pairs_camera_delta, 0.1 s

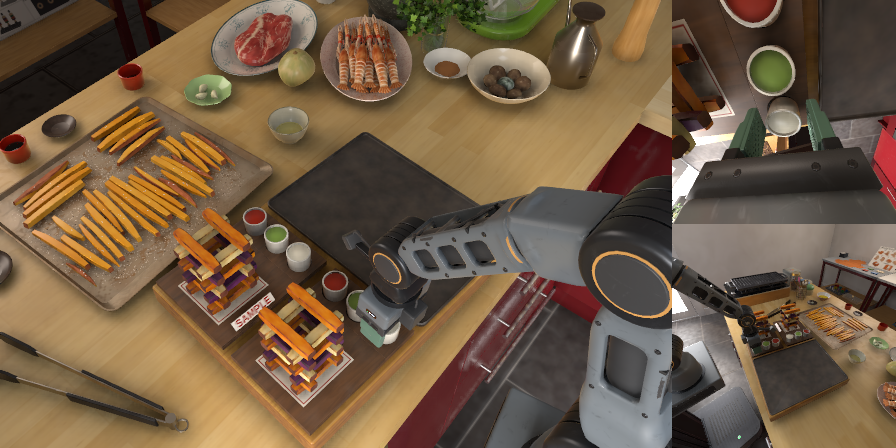R 76 145 968, -7 58 81, 70 -55 46, 52. Camera 930, -1 -63 -78

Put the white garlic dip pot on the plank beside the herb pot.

position x=+6 y=-23 z=-27 rotation rx=-0.4 ry=+0.3 rz=-0.3
